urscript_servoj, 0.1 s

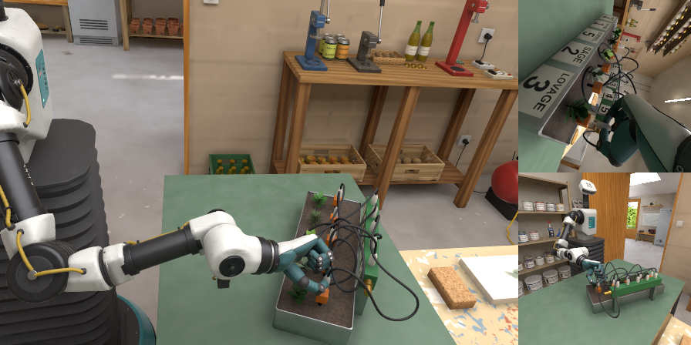R joints 15 40 93 38 -32 -70, 610 -493 120, 72 -56 -41, 64 77 6, 1, tips 17 34 106, 19 56 108, 6 45 62, -10 43 55, -22 42 50. Torso joints 349. Base. Camera 282 -960 701, 27 80 -54, 96 -26 9
servoj([0.2684, 0.6928, 1.6206, 0.6597, -0.5653, -1.2170])
rq_move(252)
set_thumb([0.017, 0.034, 0.106])
set_index([0.019, 0.056, 0.108])
set_middle([0.006, 0.045, 0.062])
set_ring([-0.010, 0.043, 0.055])
set_little([-0.022, 0.042, 0.050])
set_torso([0.349])
set_base([0.000, 0.000, 0.0000])

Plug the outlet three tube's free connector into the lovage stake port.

servoj([0.2677, 0.6903, 1.6080, 0.6812, -0.5617, -1.2230])
rq_move(255)
set_thumb([0.018, 0.045, 0.101])
set_index([0.021, 0.045, 0.102])
set_middle([0.006, 0.045, 0.063])
set_ring([-0.011, 0.043, 0.055])
set_base([0.000, 0.000, 0.0002])
